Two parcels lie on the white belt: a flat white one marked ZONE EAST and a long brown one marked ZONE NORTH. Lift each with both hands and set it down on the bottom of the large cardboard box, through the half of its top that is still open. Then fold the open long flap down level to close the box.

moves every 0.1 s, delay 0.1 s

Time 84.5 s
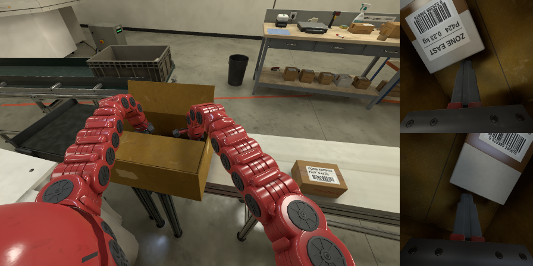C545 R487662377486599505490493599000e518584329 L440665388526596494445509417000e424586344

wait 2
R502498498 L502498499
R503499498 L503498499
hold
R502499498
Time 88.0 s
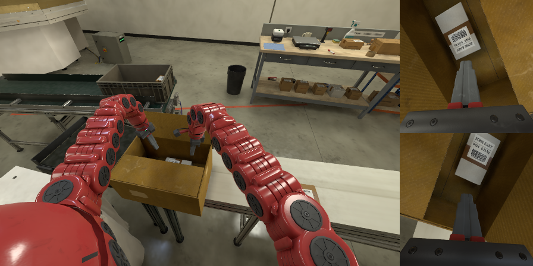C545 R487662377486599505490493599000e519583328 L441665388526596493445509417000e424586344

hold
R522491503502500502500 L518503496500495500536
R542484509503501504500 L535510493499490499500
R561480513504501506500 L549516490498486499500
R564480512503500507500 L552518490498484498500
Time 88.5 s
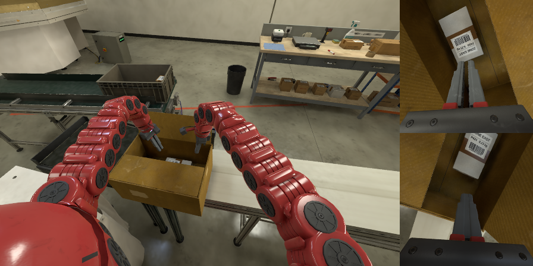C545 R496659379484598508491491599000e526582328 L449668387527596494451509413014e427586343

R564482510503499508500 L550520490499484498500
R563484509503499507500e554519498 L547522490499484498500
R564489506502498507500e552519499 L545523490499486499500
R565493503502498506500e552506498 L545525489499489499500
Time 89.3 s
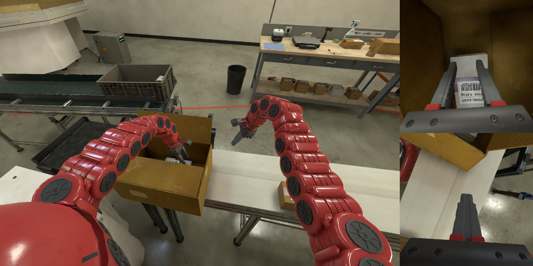C545 R541651384468594512489483598000e564586325 L481686381531595499477506403036e445592341

R564509487501496504500e545500494 L529537492
R563510485501496503500e541502494 L522538494
R562513482501496502500e540500493 L511535495
R561514480502497501500e539500489 L500527499
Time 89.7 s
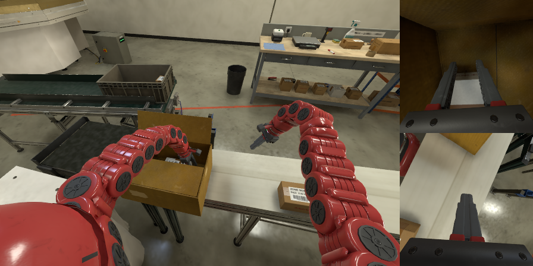C545 R564655380463592512485481597000e580587322 L491699378531595499477506403036e453601342

R561515477502498501500 L491520500
R560515476502499500500 L482512503
R558516475503500499500 L472506506
R558517473503501498500 L465503508
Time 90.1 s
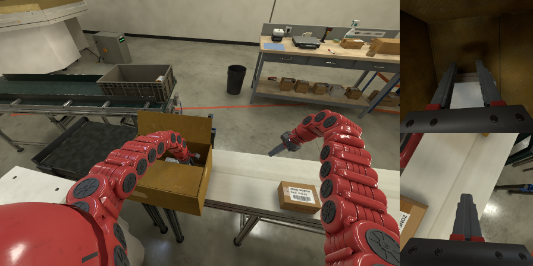C545 R583660374461591514483479596000e594589317 L489706379531595499477507403036e453608343

R557518471504501498500e533510476 L458502510
R557517470504501498500e532504477 L455502509500500501500
R557515469505502497500e534503471 L452502509500500503500
R556515466506503496500e534507463 L451502511501500504500
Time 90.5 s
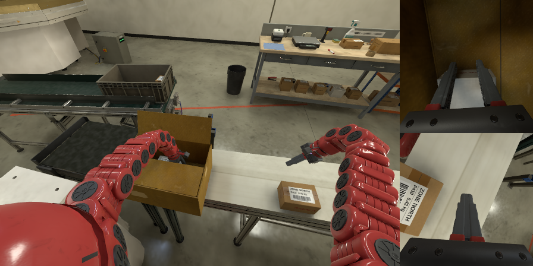C545 R606667363463591519484474595000e606595309 L473708382530595499477507403036e445611343

R554515463507504494500e531517454 L452501511502500505500
R551514459507504494500 L456501509501500504500
R545513458509504493500e514535447 L463501507501499503500
R538513457509503492500e502539450 L471501505e495517499
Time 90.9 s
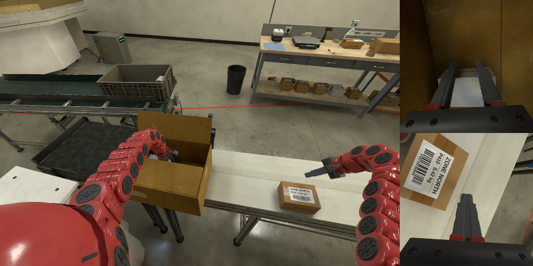C545 R625673351470592527486468594000e617601293 L457708387526597501476507403036e437615344

R529513456509502491500e490538454 L480502502501500502500e497507501
R521511457508501490500e479532460 Le497495505
R515509460508501490500e473524467
R509504471506501493500e478514480 L499499499e502500501
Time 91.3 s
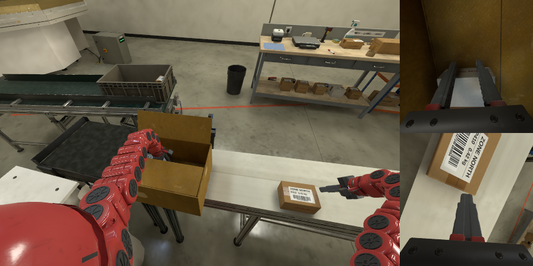C545 R636678336482591537484460590000e614614277 L451709388524597501476507403036e436619343

R504501484e488506491 L500499498e500497502
hold
L499498499
hold
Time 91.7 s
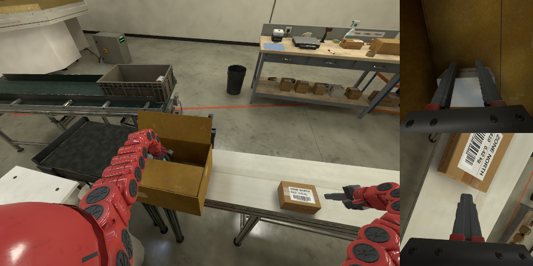C545 R638679330486590541482457588000e608618271 L451709388524597501476507403036e436619343

L500498498
hold
L500499498
hold
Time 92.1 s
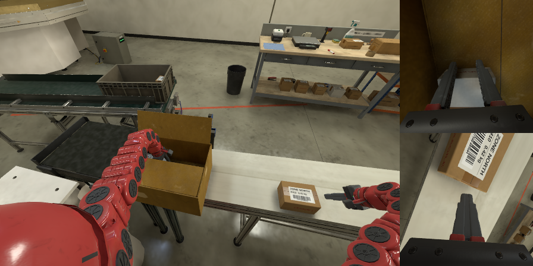C545 R638678330486590541482457588000e608618271 L451709388524597501476507403036e436619343

R500499499
hold
hold
hold
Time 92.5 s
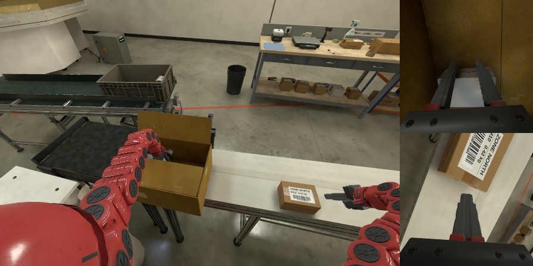C545 R638679330486590541482457589000e609618271 L451709388524597501476507403036e436620343

hold
R498499499
L499498498
R498499499
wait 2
